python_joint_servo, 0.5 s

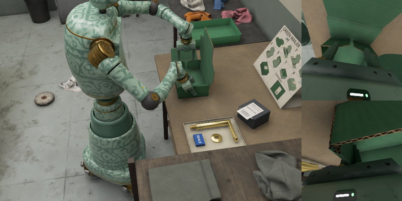R joints 52 27 -70 99 53 -94 92, 523 -103 31, 49 2 -87, -5 100 0, 9. L joints 77 34 -84 91 106 -102 1, 501 163 87, 0 -1 -100, 100 4 0, 78. Torso joints 337. Base. Camera 312 -1563 1282, -2 75 -66, 100 -2 -6
right.servo_j([0.905, 0.465, -1.220, 1.727, 0.922, -1.643, 1.598])
right.gripper.move(0.009)
left.servo_j([1.350, 0.590, -1.470, 1.590, 1.843, -1.780, 0.020])
left.gripper.move(0.078)
torso.move(0.337)
base.move(0.000, 0.000, 0.000)

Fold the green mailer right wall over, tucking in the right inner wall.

right.servo_j([0.889, 0.443, -1.235, 1.677, 0.884, -1.606, 1.590])
right.gripper.move(0.008)
left.servo_j([1.340, 0.588, -1.473, 1.584, 1.827, -1.772, 0.012])
torso.move(0.335)
